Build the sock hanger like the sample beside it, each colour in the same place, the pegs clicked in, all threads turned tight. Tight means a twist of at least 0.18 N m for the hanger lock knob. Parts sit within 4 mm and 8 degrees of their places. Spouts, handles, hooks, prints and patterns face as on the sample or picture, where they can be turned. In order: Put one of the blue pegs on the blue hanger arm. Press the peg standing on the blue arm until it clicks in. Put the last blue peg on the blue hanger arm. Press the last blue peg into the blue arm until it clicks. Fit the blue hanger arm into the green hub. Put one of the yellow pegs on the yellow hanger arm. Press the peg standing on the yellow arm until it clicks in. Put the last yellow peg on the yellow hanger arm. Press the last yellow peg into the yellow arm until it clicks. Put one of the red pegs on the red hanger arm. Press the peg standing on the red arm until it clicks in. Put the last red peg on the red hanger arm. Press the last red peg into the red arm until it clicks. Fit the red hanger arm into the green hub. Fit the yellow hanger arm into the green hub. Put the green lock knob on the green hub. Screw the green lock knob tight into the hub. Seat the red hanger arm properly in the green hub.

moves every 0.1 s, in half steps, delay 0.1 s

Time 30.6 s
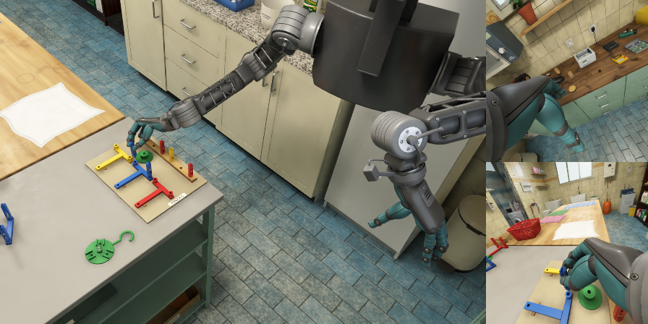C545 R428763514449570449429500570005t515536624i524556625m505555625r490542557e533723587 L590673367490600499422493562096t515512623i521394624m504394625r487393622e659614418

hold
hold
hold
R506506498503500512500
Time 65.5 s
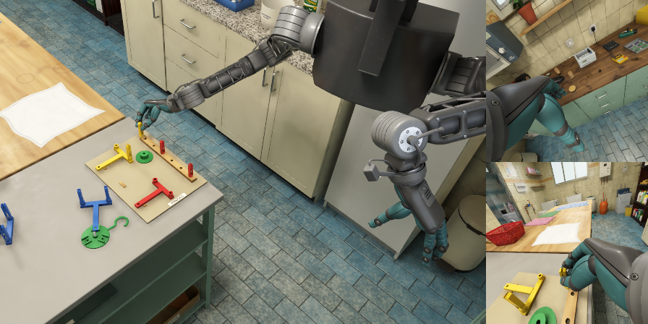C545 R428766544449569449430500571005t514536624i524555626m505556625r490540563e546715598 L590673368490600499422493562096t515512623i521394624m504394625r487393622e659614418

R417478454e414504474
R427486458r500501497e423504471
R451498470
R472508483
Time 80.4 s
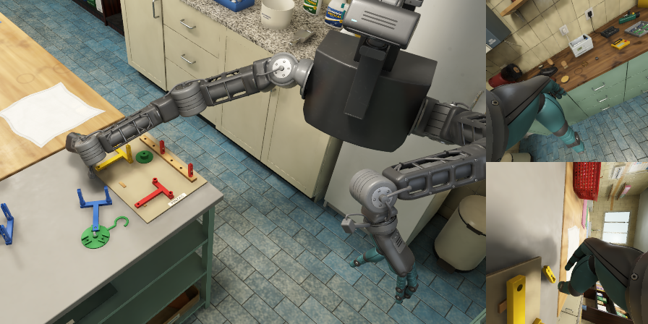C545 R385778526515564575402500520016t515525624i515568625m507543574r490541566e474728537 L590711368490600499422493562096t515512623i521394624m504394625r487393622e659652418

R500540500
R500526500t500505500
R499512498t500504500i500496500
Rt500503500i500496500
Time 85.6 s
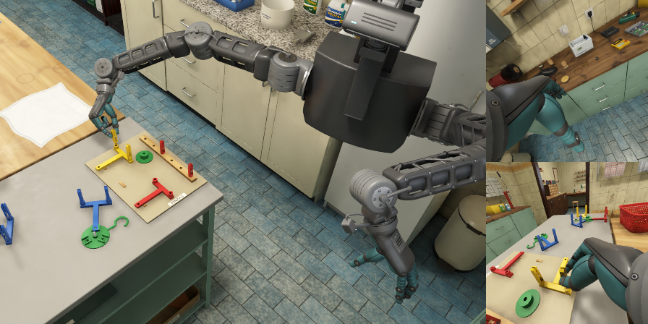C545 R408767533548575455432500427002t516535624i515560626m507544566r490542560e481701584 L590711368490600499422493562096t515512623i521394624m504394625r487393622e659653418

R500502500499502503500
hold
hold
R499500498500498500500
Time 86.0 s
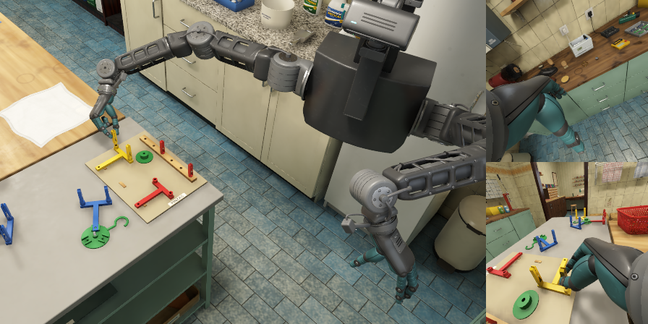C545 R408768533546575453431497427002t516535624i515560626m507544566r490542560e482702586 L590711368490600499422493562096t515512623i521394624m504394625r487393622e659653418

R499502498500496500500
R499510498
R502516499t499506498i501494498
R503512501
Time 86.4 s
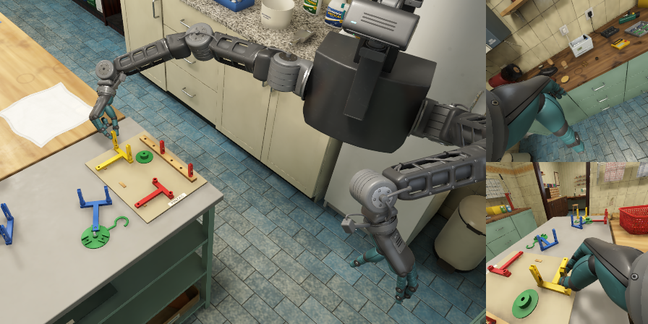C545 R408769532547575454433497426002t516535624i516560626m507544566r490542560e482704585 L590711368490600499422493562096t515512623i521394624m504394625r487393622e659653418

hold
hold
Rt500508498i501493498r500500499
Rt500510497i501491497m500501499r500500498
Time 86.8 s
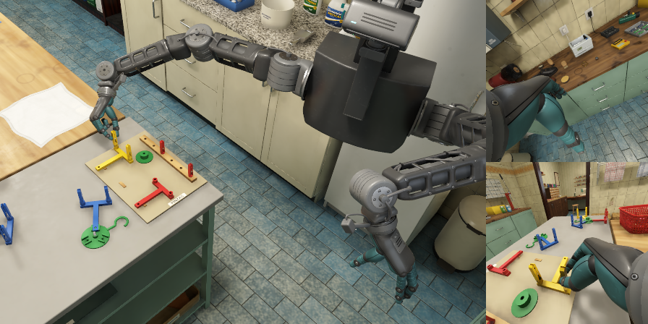C545 R408770533547575454433497426002t515535624i516559626m507544566r490542560e482704585 L590711368490600499422493562096t515512623i521394624m504394625r487393622e659653418

R502498499t501511497i502490497m500501498
R500494500t501512496i502489496r500501498e504510505
R501494502504500500500t501510497i502490497m500500498r500501498
R502494499507500501500t500507498i500493498
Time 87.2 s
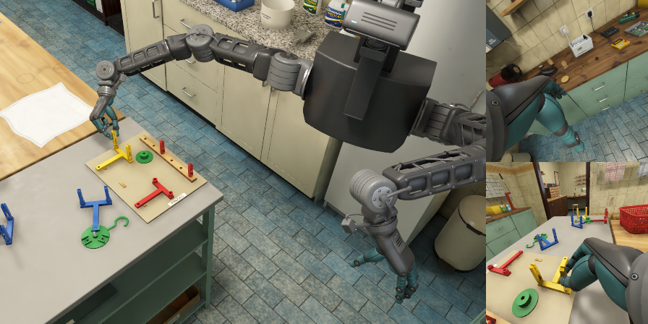C545 R408769533547575454432497426002t515536624i516559626m507545565r490542557e482705585 L590711368490600499422493562096t515512623i521394624m504394625r487393622e659653418

R503496501507500501500t500505499i500495499m499500500r500500501
Rm500499502r500499502
Ri501494498
Rt501506498r500499502
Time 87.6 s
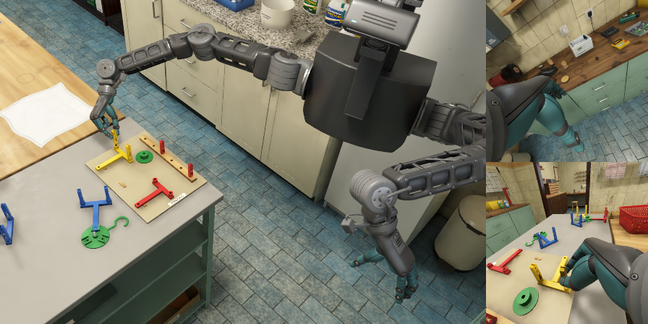C545 R408768533547577457432500426002t515535624i515560626m507544565r490542558e483704587 L590711368490600499422493562096t515512623i521394624m504394625r487393622e659653418

R500500500500502500500
R500502500497508499500e512514513
R501504502494514500500
R501508502496512500500e518520518
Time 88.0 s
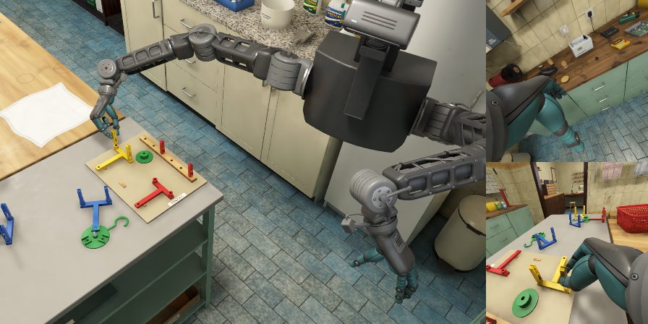C545 R408769533545577454430499429002t515535624i516560626m507544566r490542559e484705588 L590711368490600499422493562096t515512623i521394624m504394625r487393622e659652418

R501508502e509516507
R500510500e504514500
R503512501e500512500
R503510501
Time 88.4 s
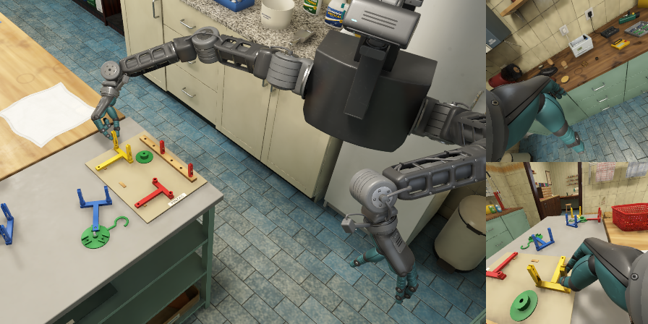C545 R408770533543576451427498432001t516536624i516560626m507544566r490542559e487709590 L590711368490600499422493562096t515512623i521394624m504394625r487393622e659652417

Rt500507498i501493498m499500501
Rt499508498i501492498m499500500r500500499
Rt499509497i501491497m500501499r500501498
Rt500512496i502488496m500501498
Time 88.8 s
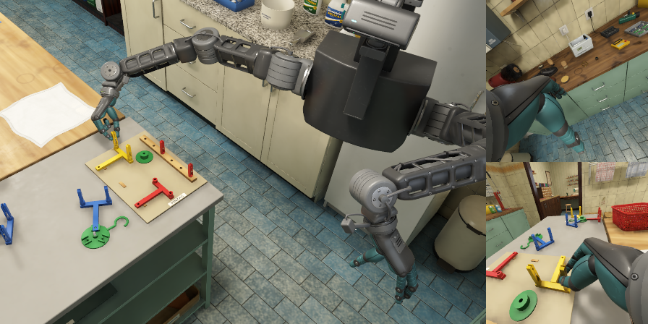C545 R408771533543576451427498432001t516536624i516560626m506544566r490542558e487710590 L590711368490600499422493562096t515512623i521394624m504394625r487393622e659652418

R505510502t500518493i503481493
R505512502t501519493i504480493m500500498r500501499
Ri503480492e505510502
Rr500500499
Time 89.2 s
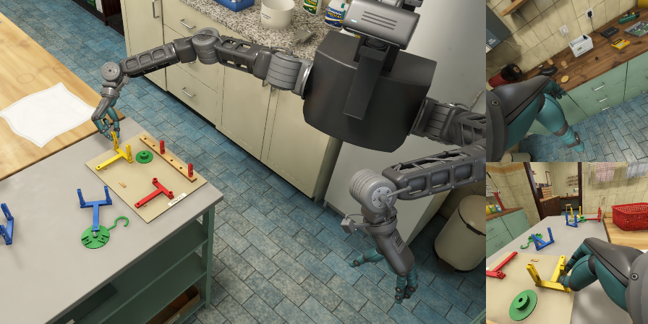C545 R408771533543576451427498432000t517537624i518560626m506545564r490543557e487710590 L590711368490600499422493562096t515512623i521394624m504394625r487393622e659652418

R507508501r500500499
L502500499
hold
hold
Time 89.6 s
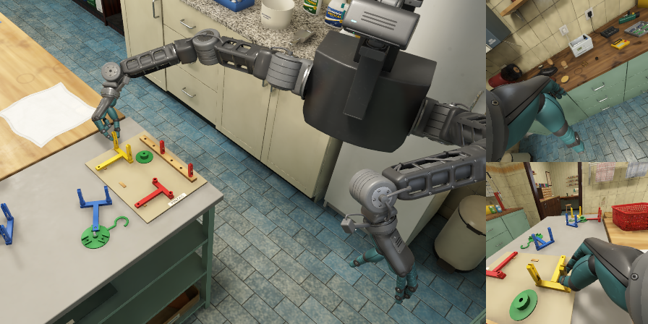C545 R408771533543576451427498432000t517537624i516559625m507545563r490543556e487711591 L590711367490600499422493562096t515512623i521394624m504394625r487393622e659653418

R506512504
R507514506
hold
hold
hold
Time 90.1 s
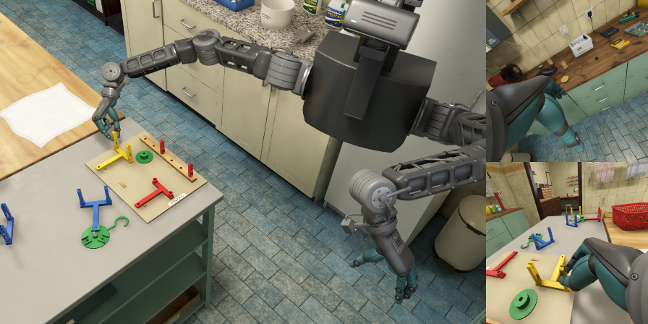C545 R408771533543576451427497432000t517536624i516559625m507545563r490543556e487711591 L590711367490600499422493562096t515512623i521394624m504394625r487393622e659653418

R503506501t500510497i502490497
R499500498t500501500i500499500
Rt500498500i500502500
R502498499t500496500i499504500
R500488500t499490500i499509500m500500502r500499502
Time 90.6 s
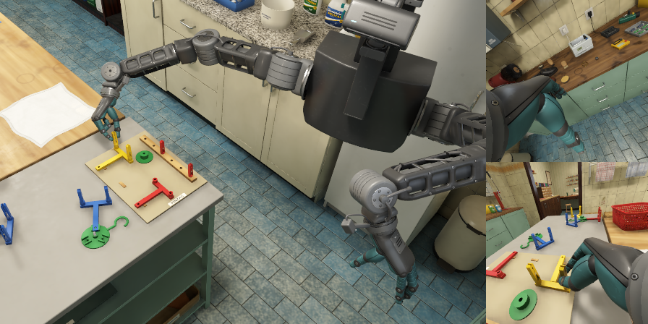C545 R408771533543576452427498432004t517534624i515561626m507545563r490543556e487711590 L590711367490600499422493562096t515512623i521394624m504394625r487393622e659653418

R500472500t499490500i499509500m500499505r500498506
R500454500t499493500i500506500m500499504r500497507
R500446500i500501500m500499507r500498506
R500452500r500499504
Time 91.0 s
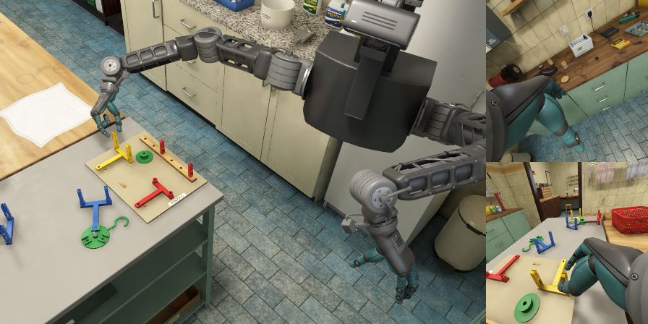C545 R408764533543576452427498432017t515525624i515570626m507544567r490540562e488709592 L590711367490600499422493562096t515512623i521394624m504394625r487393622e659653418

R500466500m500500505r500500503
R500482500
Rm500500502
hold
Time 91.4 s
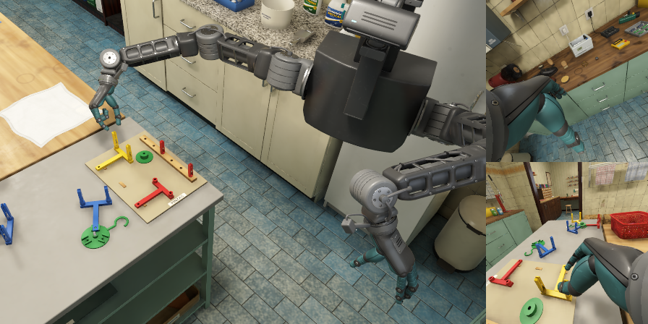C545 R408758533543576452427498432017t515524624i515569626m507543573r490540566e489708593 L590711368490600499422493562096t515512623i521394624m504394625r487393622e659653418

hold
Rt500499500i500502500m499501501
Rt499492502i501511502m499501512
Rt499479502i503523501m498514534
Rt500469500i506530499m498544548
Rt501472497i505524497m499558538
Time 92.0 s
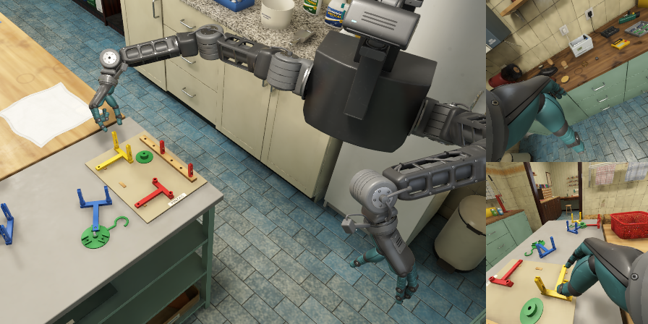C545 R408758533543576452427498432031t515516626i516580627m506544588r490540566e489708593 L590711367490600499422493562096t515512623i521394624m504394625r487393622e659653418

Ri506515497m502545518
Rt500492498m502527502
hold
hold
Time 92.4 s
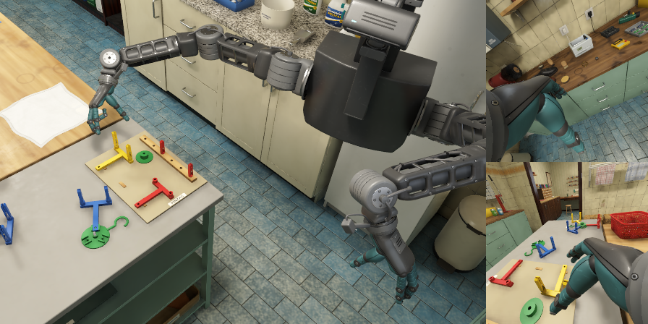C545 R408758533543576452427498432096t515488623i523606624m506603626r490540566e489708593 L590711367490600499422493562096t515512623i521394624m504394625r487393622e659653418

R500498500 L500496500
R500488500e503494501 L500488500e499484503
R500476500e503480501 L500476500e498470501
R499462498e500466500 L500462500e500460500
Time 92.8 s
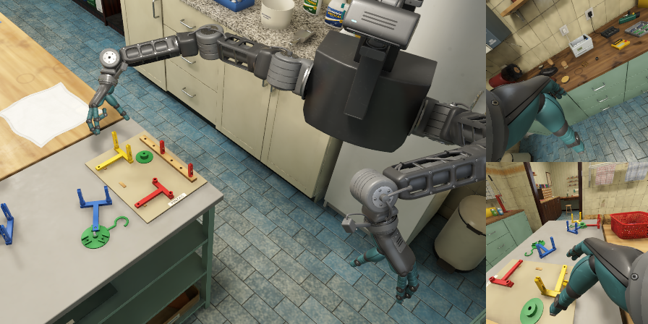C545 R408756533543576452427498432096t515488623i524606624m506607625r490540566e489706593 L590709367490600499422493562096t515512623i521394624m504394625r487393622e659649418

R500452500e501458502 L500454500e500458500
R500450500e501456502 L500450500e501456502
R500456500e501458502 L500454500e500458500
R500460500e500460500 L500458500e500460500
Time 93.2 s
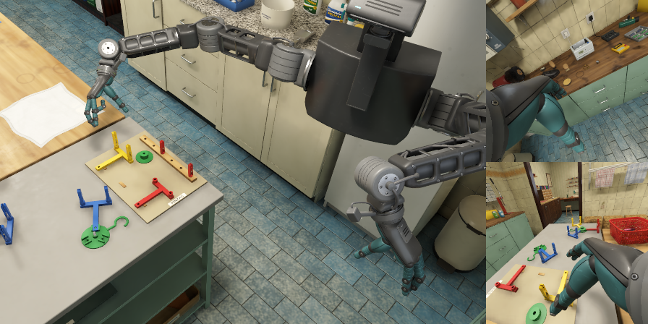C545 R408747533543576452427498432096t515488623i524606624m506607625r490540566e489699593 L590700367490600499422493562096t515512623i521394624m504394625r487393622e659642418

R500460500e500460500 L500460500e500460500
R500458500e500460500 L500460500e500460500
R500462500e500460500 L500462500e500460500
R500462500e500460500 L500462500e500460500
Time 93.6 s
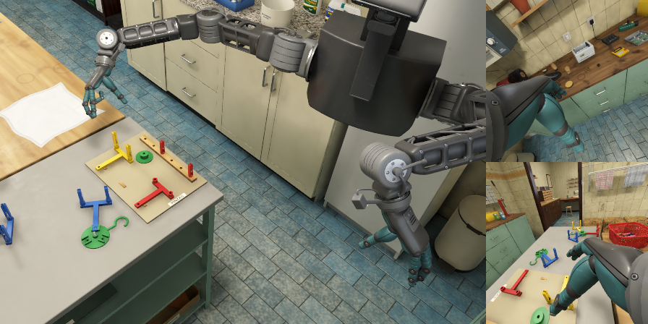C545 R408738533543576452427498432096t515488623i524606624m506607625r490540566e489690593 L590691367490600499422493562096t515512623i521394624m504394625r487393622e659634418

R500462500e500460500 L500462500e500460500
R500458500e500460500 L498458501e500460500
R500460500e500460500 L500460500e500460500
R500460500e500460500 L500460500e500460500
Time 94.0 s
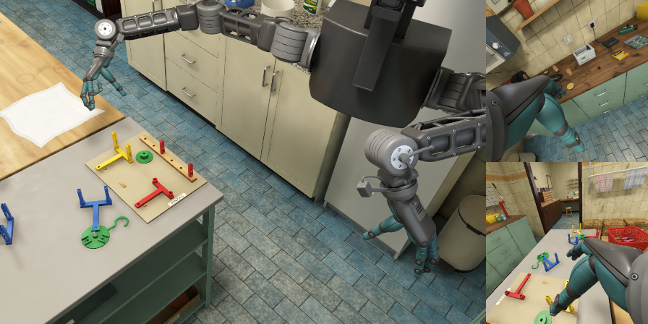C545 R408729533543576452427498432096t515488623i524606624m506607625r490540566e489681593 L590682368490600499422493562096t515512623i521394624m504394625r487393622e659625418

R500462500e500460500 L500462500e500460500
R500466500e500462500 L500466500e499462498
R500478500e499466498 L500478500e501468497
R500490500 L500490500e501482497
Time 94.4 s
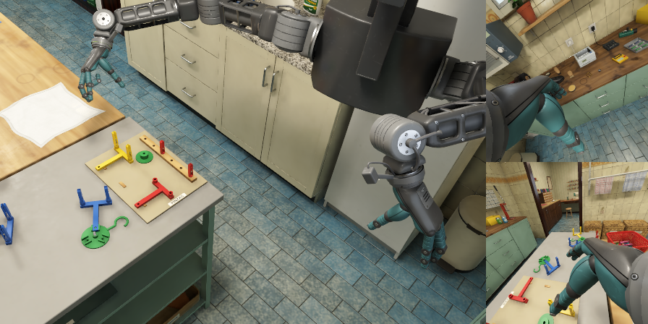C545 R408721533543576452427498432096t515488623i524606624m506607625r490540566e489673593 L590674368490600499422493562096t515512623i521394624m504394625r487393622e659616418

hold
hold
hold
hold
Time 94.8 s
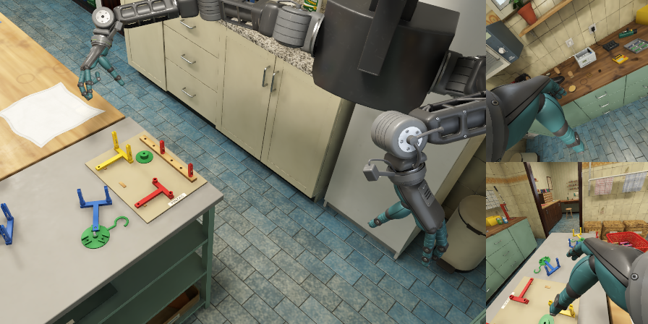C545 R408720533543576452427498432096t515488623i524606624m506607625r490540566e489670593 L590673368490600499422493562096t515512623i521394624m504394625r487393622e659614418

hold
R500498500
R501496497502500499500
R500492496504498500500
R499488492506496500500
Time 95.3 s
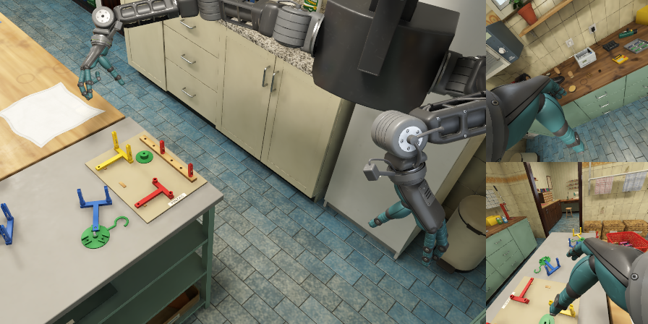C545 R408720533544576452427499431096t515488623i524606624m506607625r490540566e489670593 L590673368490600499422493562096t515512623i521394624m504394625r487393622e659614418

R497482488510496498500
R497480488513496499500
R498478484514496498500
R500476478518494497500
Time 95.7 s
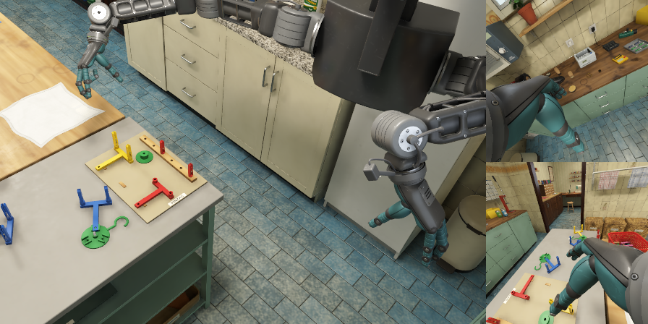C545 R408715530546580461430506429096t515488623i524606624m506607625r490540566e487666591 L590673368490600499422493562096t515512623i521394624m504394625r487393622e659614418

R500474474521494498500
R499472470523494499500
R500474468525496498500
R501474461528496499500e478474472
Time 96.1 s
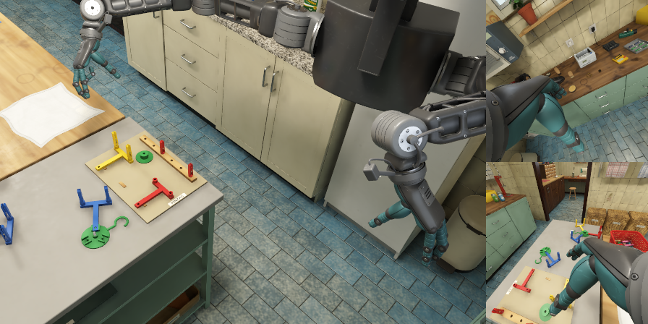C545 R408710525548585477433519429096t515488623i524606624m506607625r490540566e483662586 L590673368490600499422493562096t515512623i521394624m504394625r487393622e659614418

R502476456529496501500e476474469
R502480452530498501500e476478462 Le501498502
R504484446530500501500e479486459
R507488443531502502500e476490458 Le501498502
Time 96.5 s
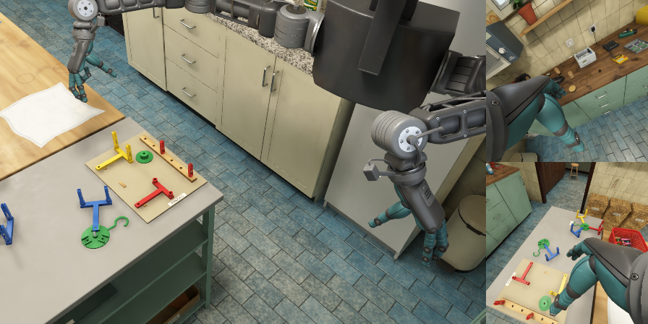C545 R409706515548588497434534434096t515488623i524606624m506607625r490540566e478658579 L590673368490600499422493562096t515512623i521394624m504394625r487393622e659614418

R506490441530504505500e479494454
R508498439531508507500
R510502435529510508500
R510508435527512508500e482512449
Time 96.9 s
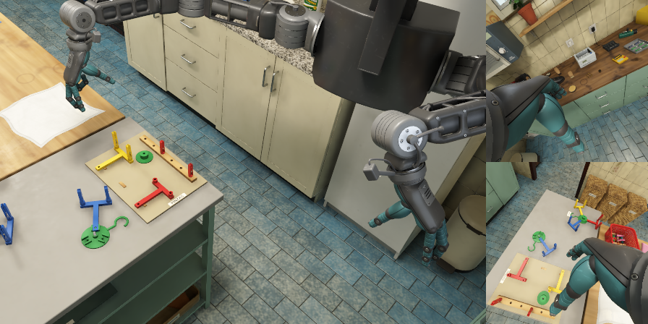C545 R410705505545588513429544444096t515488623i524606624m506607625r490540566e474657571 L590673368490600499422493562096t515512623i521394624m504394625r487393622e659614418

R512514439524516512500e484524450 Le500504500
R513520441520518513500e489532453
R515532442521526515500e488544449
R516540439519532516500e492560449
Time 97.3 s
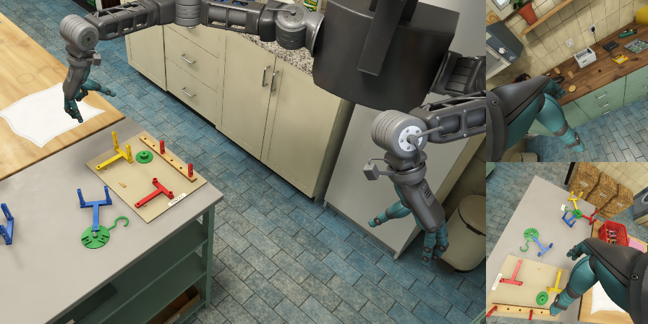C545 R412707493540589523421546460096t515488623i524606624m506607625r490540566e471660562 L590673368490600499422493562096t515512623i521394624m504394625r487393622e659614418

R514540455513532516500e497558460
R507538469509532518500e503556471
R507546474505534517500e507562475
R507554474499536520500e514570481
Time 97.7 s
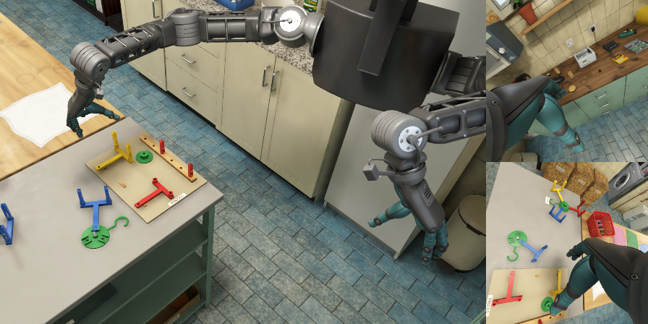C545 R414716484534591522409538485096t515488623i524606624m506607625r490540566e470672553 L590673368490600499422493562096t515512623i521394624m504394625r487393622e659614418

R504558477494536522500e520572490
R503562480487532522500e523570499
R500564483482530525500e528572506
R499564487477528524500e535572512
